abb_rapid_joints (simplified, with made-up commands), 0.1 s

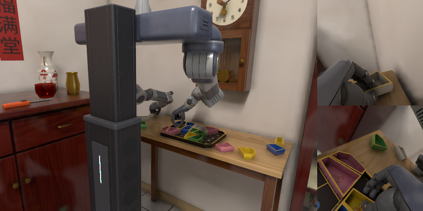R joints -20 63 -46 21 79 -71 -80, 517 149 37, -4 -2 -100, -27 96 0, 12, tips 15 33 125, 24 61 126, 6 60 125, -10 40 65, -22 40 58. L joints 18 54 -40 26 -26 -66 126, 679 452 31, 43 25 -87, 16 -97 -20, 0, tips 15 -39 124, 23 -54 125, 6 -54 125, -10 -40 61, -21 -40 55. Torso joints 597. Base. Camera -550 -532 452, 77 60 -22, 62 -79 1
T_ROB_R: MoveAbsJ [-19.6,63.3,-46.3,21.3,78.6,-71.2,-79.8], v10, fine, tool0;
T_ROB_R: g_MoveTo 12.0;
T_ROB_R: Set_thumb [15.1,33.4,124.5];
T_ROB_R: Set_index [23.7,60.5,125.6];
T_ROB_R: Set_middle [6.0,60.2,125.1];
T_ROB_R: Set_ring [-9.6,40.4,64.6];
T_ROB_R: Set_little [-21.8,40.0,58.0];
T_ROB_L: MoveAbsJ [17.8,53.7,-39.5,25.7,-26.1,-66.0,126.3], v10, fine, tool0;
T_ROB_L: g_MoveTo 0.0;
T_ROB_L: Set_thumb [14.8,-39.4,123.8];
T_ROB_L: Set_index [23.2,-54.1,124.9];
T_ROB_L: Set_middle [6.1,-53.5,125.4];
T_ROB_L: Set_ring [-9.7,-40.4,60.8];
T_ROB_L: Set_little [-20.8,-40.4,54.6];
Set_torso [596.8];
Set_base [0.0,0.0,0.0];

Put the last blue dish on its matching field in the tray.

T_ROB_R: MoveAbsJ [-17.6,63.0,-46.8,26.0,77.6,-72.7,-76.2], v200, fine, tool0;
T_ROB_R: g_MoveTo 12.2;
T_ROB_R: Set_thumb [15.2,33.2,124.5];
T_ROB_R: Set_index [23.7,60.6,125.6];
T_ROB_R: Set_middle [6.0,59.4,125.2];
T_ROB_R: Set_ring [-9.6,40.2,66.1];
T_ROB_R: Set_little [-21.0,39.3,59.4];
T_ROB_L: MoveAbsJ [19.7,53.0,-39.0,32.4,-25.8,-70.1,122.5], v300, fine, tool0;
T_ROB_L: Set_thumb [15.8,-49.4,121.8];
T_ROB_L: Set_index [22.2,-49.1,123.9];
T_ROB_L: Set_middle [6.1,-49.5,123.4];
T_ROB_L: Set_ring [-9.7,-41.4,57.8];
T_ROB_L: Set_little [-20.9,-40.4,52.6];
Set_base [0.0,-0.1,0.0];
